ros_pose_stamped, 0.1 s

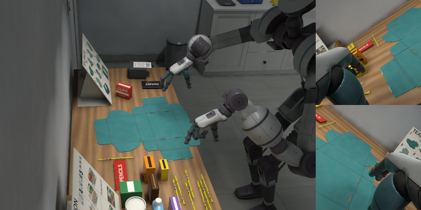R 652 -120 160, 0 0 -100, 100 0 0, 119, tips 21 -14 152, 30 130 154, 6 130 155. L 655 300 133, 4 4 -100, -100 0 -4, 85, tips 21 14 152, 22 -129 153, 8 -55 93. Base. Camera 1208 1431 1147, -23 -79 -56, -97 24 7
right_pose: {position: {x: 0.6517, y: -0.1199, z: 0.1603}, orientation: {x: 0.707, y: 0.707, z: -0.001, w: 0.000}}
right_gripper: {position: 0.1190}
right_thumb: {thumb_x: 0.0213, thumb_y: -0.0135, thumb_z: 0.1519}
right_index: {index_x: 0.0300, index_y: 0.1295, index_z: 0.1536}
right_middle: {middle_x: 0.0057, middle_y: 0.1302, middle_z: 0.1545}
left_pose: {position: {x: 0.6547, y: 0.2998, z: 0.1334}, orientation: {x: -0.708, y: 0.705, z: 0.001, w: 0.029}}
left_gripper: {position: 0.0855}
left_thumb: {thumb_x: 0.0214, thumb_y: 0.0139, thumb_z: 0.1518}
left_index: {index_x: 0.0218, index_y: -0.1293, index_z: 0.1525}
left_middle: {middle_x: 0.0085, middle_y: -0.0546, middle_z: 0.0934}
base: {forward: 0.0000, left: 0.0000, turn_left: 0.000}

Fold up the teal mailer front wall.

right_pose: {position: {x: 0.6517, y: -0.1202, z: 0.1603}, orientation: {x: 0.707, y: 0.707, z: 0.000, w: 0.000}}
left_pose: {position: {x: 0.6575, y: 0.2445, z: 0.1317}, orientation: {x: -0.706, y: 0.706, z: -0.008, w: 0.044}}
left_gripper: {position: 0.0856}
left_thumb: {thumb_x: 0.0214, thumb_y: 0.0135, thumb_z: 0.1519}
left_index: {index_x: 0.0225, index_y: -0.1296, index_z: 0.1526}
left_middle: {middle_x: 0.0087, middle_y: -0.0545, middle_z: 0.0932}
base: {forward: 0.0001, left: -0.0002, turn_left: 0.000}
